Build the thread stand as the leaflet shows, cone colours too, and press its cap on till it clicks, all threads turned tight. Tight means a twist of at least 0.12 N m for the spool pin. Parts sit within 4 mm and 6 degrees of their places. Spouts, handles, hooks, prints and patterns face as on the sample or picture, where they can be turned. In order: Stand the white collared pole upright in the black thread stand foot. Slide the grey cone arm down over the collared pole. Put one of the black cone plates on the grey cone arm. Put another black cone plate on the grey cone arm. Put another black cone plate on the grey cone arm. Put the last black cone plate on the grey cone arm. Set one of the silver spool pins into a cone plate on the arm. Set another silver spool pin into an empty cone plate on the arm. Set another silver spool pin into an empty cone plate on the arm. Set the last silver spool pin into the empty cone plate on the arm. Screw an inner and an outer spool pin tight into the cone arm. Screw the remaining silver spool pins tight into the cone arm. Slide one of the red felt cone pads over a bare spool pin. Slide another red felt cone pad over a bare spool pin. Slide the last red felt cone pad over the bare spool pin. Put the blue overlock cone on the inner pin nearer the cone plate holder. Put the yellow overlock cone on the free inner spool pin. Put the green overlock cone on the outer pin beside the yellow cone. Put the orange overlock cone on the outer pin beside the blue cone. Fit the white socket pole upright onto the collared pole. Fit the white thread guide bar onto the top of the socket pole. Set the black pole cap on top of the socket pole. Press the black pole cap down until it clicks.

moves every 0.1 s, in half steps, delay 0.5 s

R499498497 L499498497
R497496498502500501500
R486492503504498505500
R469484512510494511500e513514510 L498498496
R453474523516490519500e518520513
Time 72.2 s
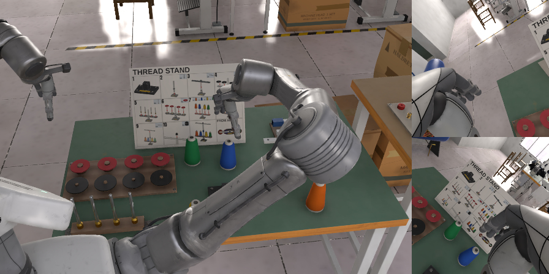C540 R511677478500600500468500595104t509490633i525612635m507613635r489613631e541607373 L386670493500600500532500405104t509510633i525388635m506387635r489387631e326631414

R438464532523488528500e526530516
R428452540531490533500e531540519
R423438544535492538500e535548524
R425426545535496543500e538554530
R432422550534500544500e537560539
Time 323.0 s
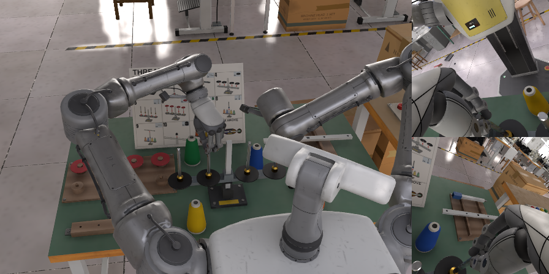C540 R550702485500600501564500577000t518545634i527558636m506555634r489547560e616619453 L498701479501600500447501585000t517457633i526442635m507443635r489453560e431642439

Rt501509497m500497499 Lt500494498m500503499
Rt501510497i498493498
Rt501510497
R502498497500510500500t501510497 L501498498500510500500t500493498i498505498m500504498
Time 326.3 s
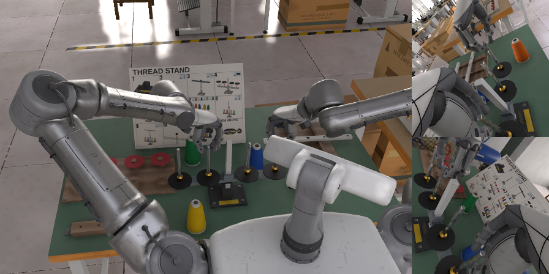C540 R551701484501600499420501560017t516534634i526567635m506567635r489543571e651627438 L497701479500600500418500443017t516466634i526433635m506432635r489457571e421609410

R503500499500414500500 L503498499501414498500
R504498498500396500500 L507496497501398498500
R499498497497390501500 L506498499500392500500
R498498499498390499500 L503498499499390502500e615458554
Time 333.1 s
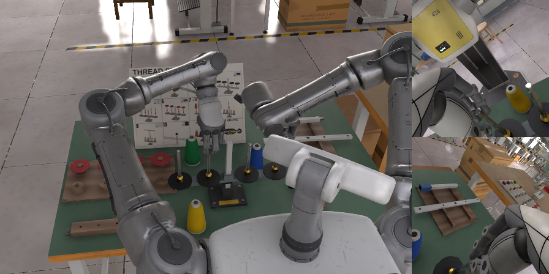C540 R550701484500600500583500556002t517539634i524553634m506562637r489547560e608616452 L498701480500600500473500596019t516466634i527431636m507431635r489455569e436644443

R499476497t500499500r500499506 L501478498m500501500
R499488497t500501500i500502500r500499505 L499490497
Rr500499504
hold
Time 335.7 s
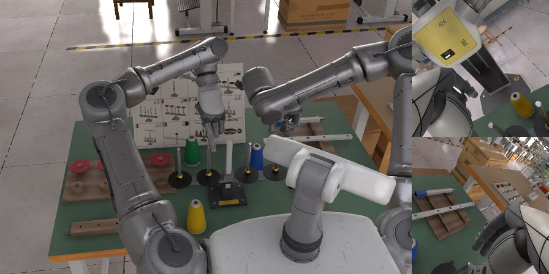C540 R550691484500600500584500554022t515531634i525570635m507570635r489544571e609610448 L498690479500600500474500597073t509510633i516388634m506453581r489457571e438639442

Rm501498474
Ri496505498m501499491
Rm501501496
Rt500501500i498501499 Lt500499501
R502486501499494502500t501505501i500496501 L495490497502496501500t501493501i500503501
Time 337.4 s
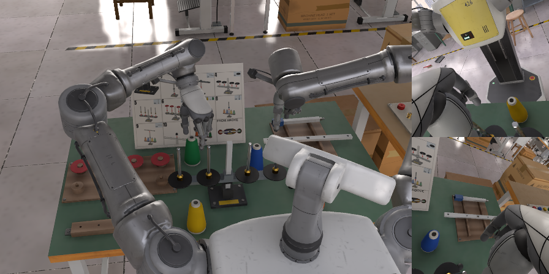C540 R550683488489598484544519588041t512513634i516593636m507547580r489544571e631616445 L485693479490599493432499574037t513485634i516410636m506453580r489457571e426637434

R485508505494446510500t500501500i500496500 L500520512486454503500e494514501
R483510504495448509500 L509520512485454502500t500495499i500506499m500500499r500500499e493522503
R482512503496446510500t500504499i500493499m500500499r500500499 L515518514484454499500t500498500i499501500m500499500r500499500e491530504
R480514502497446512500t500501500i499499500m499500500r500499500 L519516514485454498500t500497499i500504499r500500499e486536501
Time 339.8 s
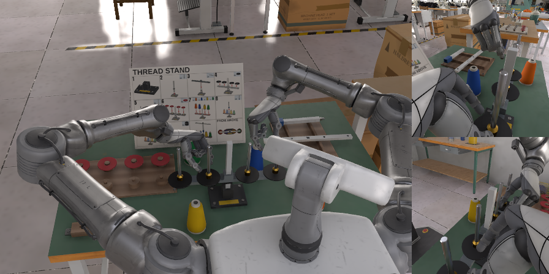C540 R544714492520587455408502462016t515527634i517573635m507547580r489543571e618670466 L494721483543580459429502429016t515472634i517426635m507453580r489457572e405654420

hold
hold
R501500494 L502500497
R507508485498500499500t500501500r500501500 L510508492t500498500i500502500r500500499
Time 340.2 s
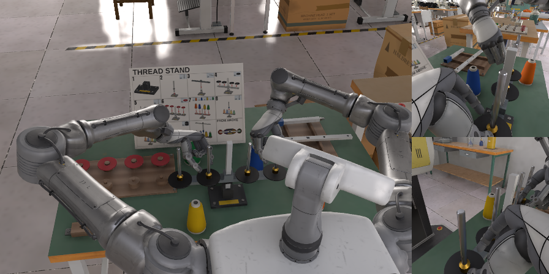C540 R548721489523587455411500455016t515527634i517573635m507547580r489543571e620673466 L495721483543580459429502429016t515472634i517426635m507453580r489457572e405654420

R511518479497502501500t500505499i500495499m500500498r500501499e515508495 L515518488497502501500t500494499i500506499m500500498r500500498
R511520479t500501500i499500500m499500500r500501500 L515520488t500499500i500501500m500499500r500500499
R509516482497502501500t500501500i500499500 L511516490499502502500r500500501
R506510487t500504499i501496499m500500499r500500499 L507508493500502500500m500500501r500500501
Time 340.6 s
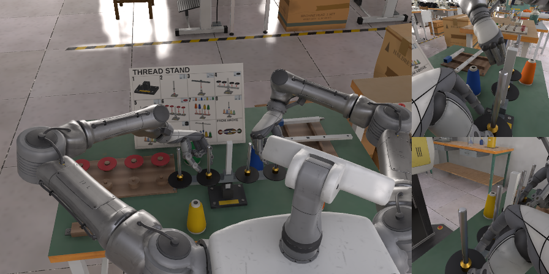C540 R548722489523586456411501455016t515527634i517573635m507547580r489543571e620673466 L494721483543580459429502429016t515472634i517426635m507453580r489457572e405655420

Rt500499500i500501500m501500500r500499500 L505502496
Rt500502500i500497500m500500499
Rt500506499i500494499m500500497r500500497
Rt500509498i501490498
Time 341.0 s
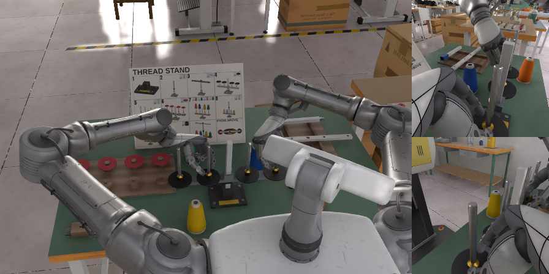C540 R549725485523586454410500456013t515530634i516571635m506547580r489544571e624675465 L497725481542580457428500430012t515469634i517429635m507453580r489457570e406656421

Rt499497501i499504501m500500502r500500501
Rt499494501i499508501m500500502
Rt500501500i500499500m500500503 Lt500499500i499501500
R499502497t501516496i502483495m500500498r500501498 L498502499t501495500i500505500
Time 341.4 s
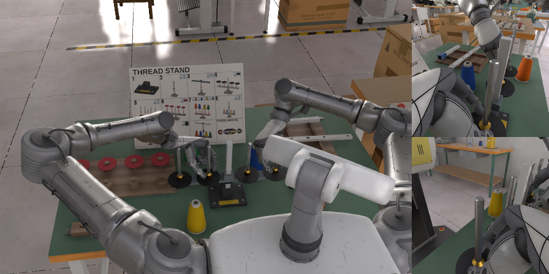C540 R550726484523585453410500456011t515531633i517569635m507547579r489543571e625675464 L498726480542580457428501431014t515471634i517428635m507453580r489457571e406656422

R498504496503502499500t503529490i505472489m500500496r500500497 L498506499
Rt500500501i500503501m500500501r500500501 L499506497498502499500i500505500
R498500499500504500500t501511497i499498499m500500501r500500501 L501500498t499502500i500505500
Rt500510497i496499500m500500499r500501499 L501500498500504500500i500505500e508502510
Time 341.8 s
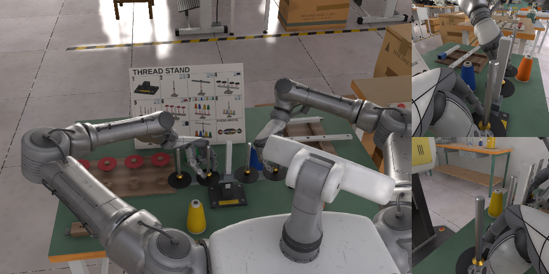C540 R550726484523585453410500456013t515530634i517571635m507547579r489543571e625675464 L498726480542580457428501431014t515471634i517428635m507453580r489457571e406656422

R499502497500504500500t500506498i499496499m500500497r500500497 Lt500499500i500502499
Rt499502500i499500501r500500497 L501500498500504500500t501486496i502512495m500500498r500500498
R498502496500502500500t500502500r500500499 Lt503473491i504524490m500500496r500500497
R498500499500502500500t500503499i500501500 L498502499500502500500t504466485i506532484r500500497
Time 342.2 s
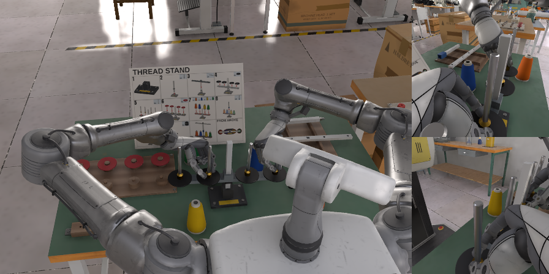C540 R550727484523586454410501457001t516536633i520561633m507547578r489543570e625675464 L497727480542579456427500431008t516467634i517433636m507453580r489457571e406658422

R499500497500504500500t500505499 L499500497502504501500t503467486m500500497r500500497
Rt500505499 L501500498t503468486m500500497r500500497
R499500497499504502500t500504499 L501500498500504500500t503468486i506532484m500500497r500500497
R499500497499508502500t500504499 L501500498500508500500t504468486m500500497r500500497
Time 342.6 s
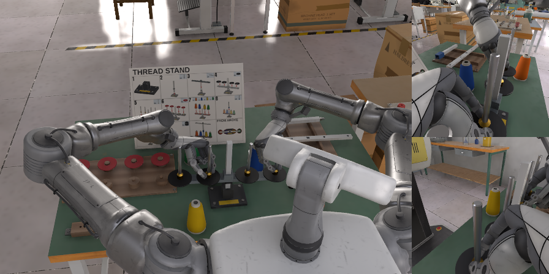C540 R550727484522586453409501459001t516536633i518560634m507547576r489544567e626675464 L497727480541579455426500433006t516466634i517436635m507453579r489456570e407658423

R501500498500514500500t500504499 L503500499500514500500t504469486m500500497r500499497
R503500499502524501500t500504499 L503500499500524500500t503468486m500500497r500499497
R503502499501536503500t500504499 L506500499500536500500t503468486m500500497r500499497
R504502500499548502500t500504499e559492473 L507500500500548500500t503468486m500500497r500499498
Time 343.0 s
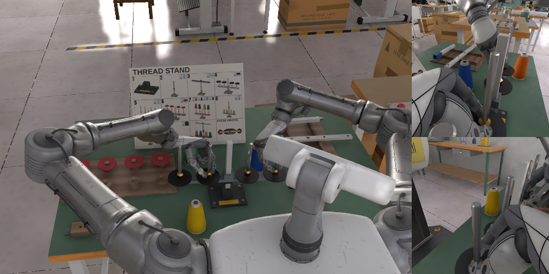C540 R550727484521586453408501461002t516536633i518561633m507547576r489544567e626675464 L497727480540580454424500435004t516464633i518436635m507453575r489456566e407658423

R506502499499554502500t500504499 L509500501500554500500t503468486m500499497
R504500498501554503500t500504499 L508500498500556500500t503468486r500498499e569524556
R504500498501550503500t500504499 L507500497500550500500t503468486
R502502497499532502500t500504499 L504500498499532502500t503468486
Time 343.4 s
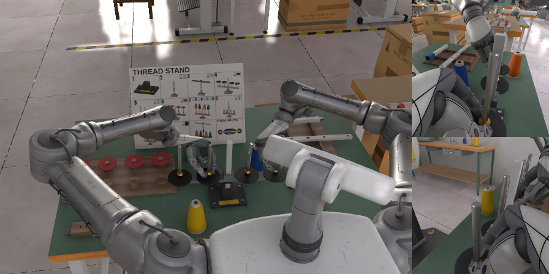C540 R550727484514586451403501474002t516536633i518561633m507547576r489544567e633675461 L497727480533580449416500446004t516464633i517436635m507453571r489455562e411662428

Rt500504499 Lt503468486
Rt500504499 L501498498500504500500t503468486
Rt500504499 Lt503468486
Rt500504499 L501500498501504498500t503468486
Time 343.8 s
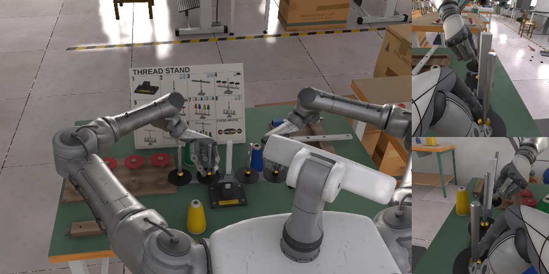C540 R550727484494586449401500512002t516536633i518561633m507547576r489544567e647672454 L498727480512580441402500480005t516465633i517436635m507452568r489454560e422667438

Rt500504499 L501500498503516499500t503468486
Rt500504499 L504500498502528501500t503468486i506531485
Rt500504499 L507500497500532500500t503468486
Rt500504499 L506500499500528500500t504468486
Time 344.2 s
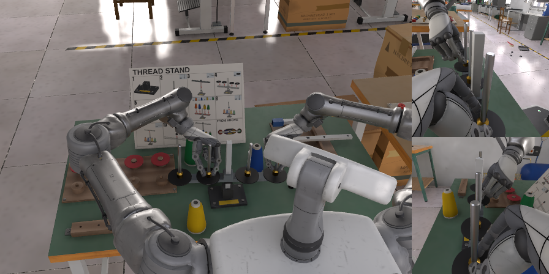C540 R550727484489585449402500521002t516536633i518561633m507547576r489544567e648671453 L498727480506579439401499490005t516465634i517436635m507452568r489453560e425668440

Rt500504499 L503498499500518500500t504468486
Rt500504499 Lt504468486
Rt500504499 Lt504468486
Rt500504499 Lt504468486
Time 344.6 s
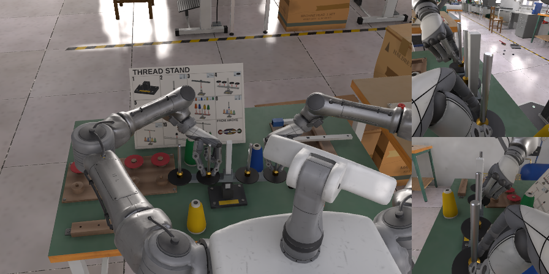C540 R550727484489585449402499521002t516536633i518561633m507547576r489544567e648671453 L498727480498580440400499503004t516465634i517437635m507452568r489453560e430669443

Rt500504499 Lt504467485
R497502498502498501500t499502500i499502501m500500501r500500501 Lt504467485i505529485
Rt499497501i499507502m500500502r500499503 Lt504467485
R499500497t499494501i499510502m500500502r500499504 Lt504467485
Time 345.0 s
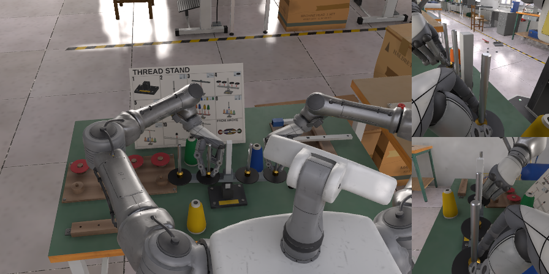C540 R550727484489585449402499521002t516536633i518561633m507547576r489544567e648671453 L498727480491580440401499513004t516465633i518438635m507452568r489453560e433670445

R499498497500502500500t499494501i499508501m500500502 Lt504468486
R499496497m500500502 L503498502t504468486
R499492497500500500500m500500502 Lt504468486
R500494496500488500500 Lt504468486
R499498497500476500500 Lt504468486
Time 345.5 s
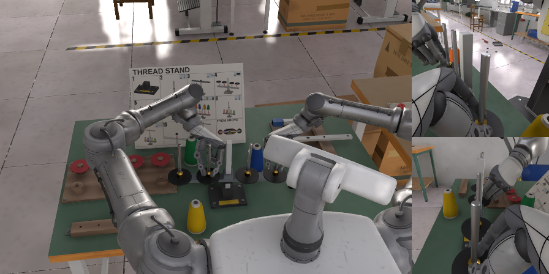C540 R550727484489586450402499520007t516533634i517566635m507547577r489543569e648672453 L498727480491580440401499514003t516464633i518438635m507452568r489453560e433670445

R498502496499468502500t500501500 Lt504467485
R496502495499464502500e455514527 Lt504467485i504527486
R497502493499462502500 Lt504468485
R497502493500462500500 Lt504467485
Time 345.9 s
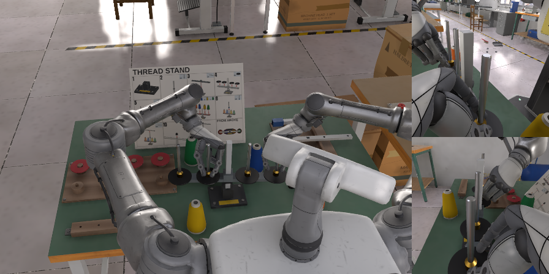C540 R550726484489586450402499519015t515528635i516572636m507547580r489543571e647672453 L498727480491580440401499514003t516464633i518439634m507452568r489453560e433670445

R497502493500464500500 Lt504468486
R499502494500466500500 Lt505468486
R499502494500470500500 Lt505468485
R499500494500478500500 Lt505468485
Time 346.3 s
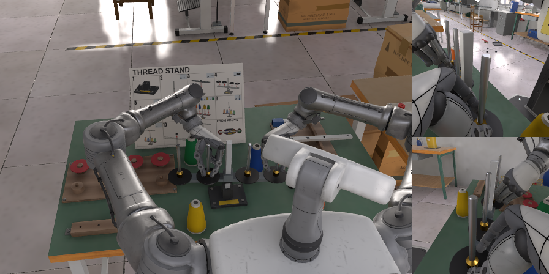C540 R550726483501586448400498495014t515529635i516572636m507547580r489543571e639674458 L498727480491580440401499514003t516464633i519439634m507452568r489453560e433670445

R499500497500488500500 Lt505468485
R501500498 Lt505468485
R501500498500498500500t500499499 Lt505468486
Lt505468485
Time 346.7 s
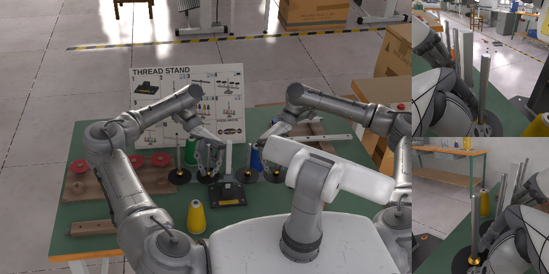C540 R550727483514585450405497469014t515529635i516572636m507547580r489543571e630677462 L498727480491580440401499514003t516464633i519439634m507452568r489453560e433670445

Lt505468485
hold
hold
hold
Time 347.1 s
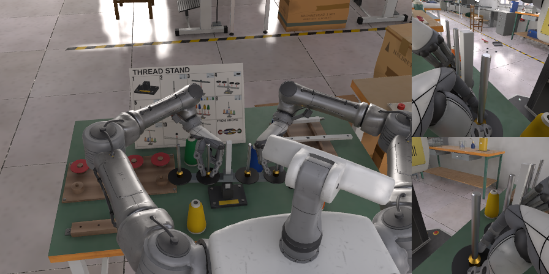C540 R549727482518585451408497462013t515530635i516572636m507547580r489543571e628677463 L498727480491580440401499514002t516464633i519439634m507452568r489453560e433670445

Rt500500501
hold
hold
hold
Rt500499500
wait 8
R503496492499504497500
R503492488500508496500e506488499
R502494489
R501496494
Lt507467485i504527487
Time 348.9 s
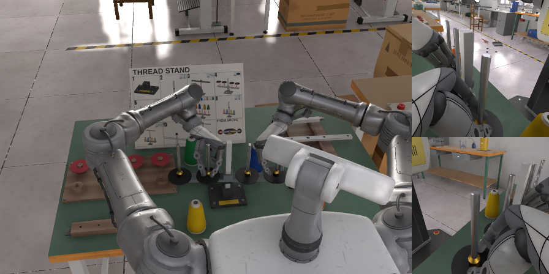C540 R549727482518585451408497461014t515529634i516572636m507547580r489543571e628677463 L498727480491580440401499514002t516464633i519439634m507452568r489453560e433670445

hold
hold
R501502498500502500500t501504500i500496500
R503506499t501505500i500495500
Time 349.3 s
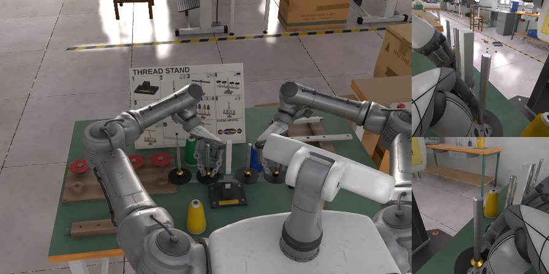C540 R549726481518585451406500465014t515529634i516572636m507547580r489543571e630675462 L498727480491580440401499514002t516464633i519439634m507452568r489453560e433670445

R503504499t501505500i500494500
R501500498500502500500t500499500i501494500
R499498497500504500500i501494500
R501500498500504500500i501494500
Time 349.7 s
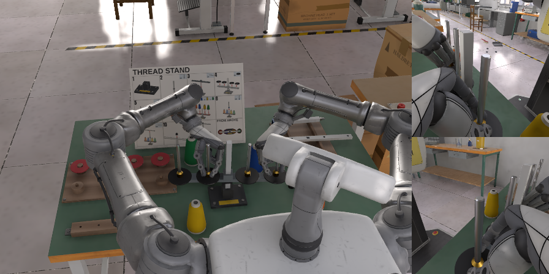C540 R549726481518585451406499465014t515529634i516572636m507547580r489543571e630675462 L498727480491580440401500514002t516464633i518439634m507452568r489453560e433670445

Rt501508498i501493497
R503498499500502500500t502519495i503483493m500500497r500500497
R503498499500504500500t503527491i505475488
R501498498500504500500t502523492i504478490m500500496r500500497
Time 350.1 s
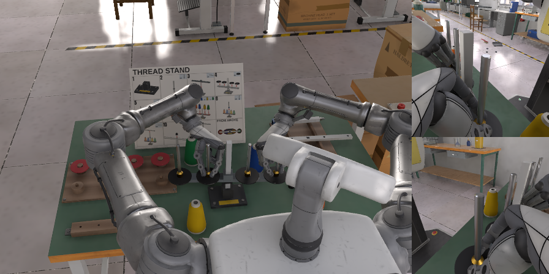C540 R550727481517585450406500467009t515531635i517565636m507547580r489543571e630676462 L498727480491580440401500514002t516464633i518439634m507452568r489453560e433670445

R501498498500504500500t501515495i503485494m500500497r500500497
Rt501515496m500500497r500500497 Lt508467485i505526487
R500498500500502500500t501515496m500500497r500500497 Lt508467485
R500498500500504500500t501515496m500500497r500501497 Lt508467485
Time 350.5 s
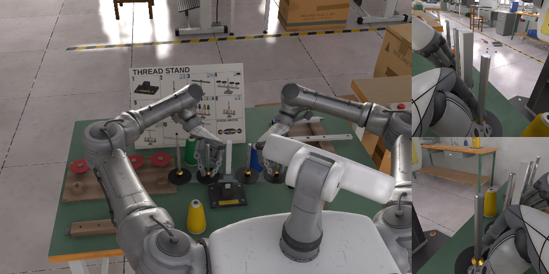C540 R550727481516585450405500469005t516533634i518563635m507547578r489543570e631676462 L498727480491580440401500514002t516464633i518439634m507452568r489453560e433670445

Rt502519494i502483493m500500497r500501497 Lt508467485
R500498500502504501500t503523492i503480492m500500497r500501497 Lt508467485
Rt503526491i503477490m500500497 Lt508467484
Rt504530488i503475487m500501497r500501498 Lt508467485
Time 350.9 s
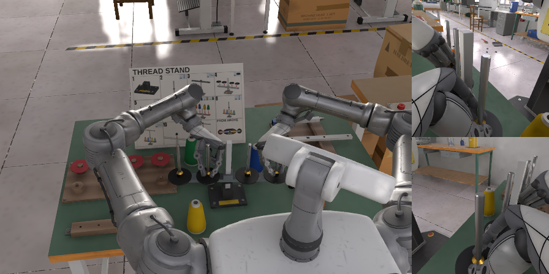C540 R550727481516585449404500471005t516533634i519562635m507547574r489543566e632676462 L498727480491580440401500514002t516464633i518439634m507452568r489453560e433670445

Rt504533486i501473485 Lt508467484
Rt505534485i503473485r500502499 Lt508467484
R499498502t503527487i504481489 Lt508467484
Rt503527488i504481490 Lt508467484
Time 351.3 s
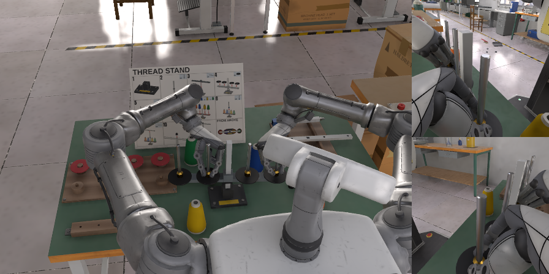C540 R550727481514585449404500473004t516533634i521560635m507547570r489544562e633676461 L498727480491580440401500514002t516464633i518439634m507452568r489453560e433670445

R499498502499498502500t501518493i502490495m500500502r500499502 Lt508468485
R499498502498496503500t499502499i499508502m500500505r500499506 Lt508468485
R499498502499498502500t498490501i497520504m500497509r500497510 Lt508467485i505526487
R499496502501502498500t498488502i497520504m499499509 Lt508467485
